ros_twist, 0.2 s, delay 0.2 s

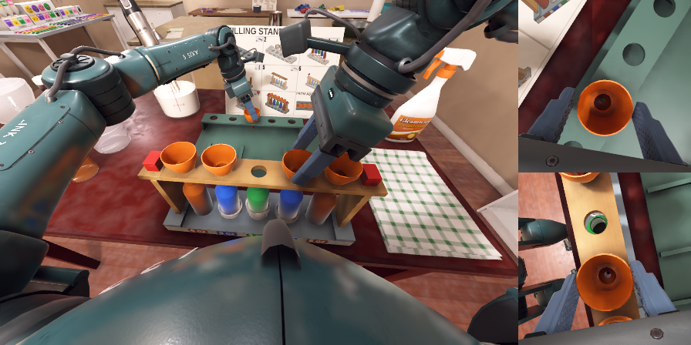R 299 -41 199, 1 35 -94, 100 0 1, 55. L 646 79 81, 12 -33 -94, -94 -34 0, 63. Base. Head 5 50. Camera 106 7 395, 64 6 -76, 9 -100 0

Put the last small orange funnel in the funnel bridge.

right_twist: {linear: {x: 0.000, y: 0.000, z: 0.000}, angular: {x: 0.00, y: 0.00, z: 0.00}}
right_gripper: {position: 0.070}
left_twist: {linear: {x: 0.000, y: 0.000, z: 0.000}, angular: {x: 0.00, y: 0.00, z: 0.00}}
left_gripper: {position: 0.053}
cmd_vel: {linear: {x: 0.000, y: 0.000}, angular: {z: 0.00}}
head: {pan: 0.00, tilt: 0.00}
